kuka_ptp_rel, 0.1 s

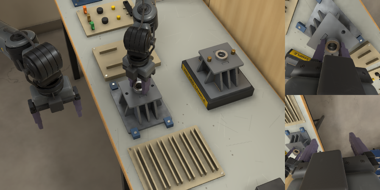R joints -6 4 -25 112 3 -105 23, 355 -102 246, 0 0 -100, 0 -100 0, 94. L joints -27 15 -20 107 -15 -77 -22, 221 176 101, -1 1 -100, -87 -50 0, 41. Torso joints 745. Base. Camera 990 -113 1070, -59 23 -78, 37 93 -1

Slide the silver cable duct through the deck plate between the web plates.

L: PTP_REL {A1 0.17, A2 0.08, A3 -0.21, A4 -0.39, A5 0.12, A6 0.28, A7 0.07}
L: GRIP(31.5)
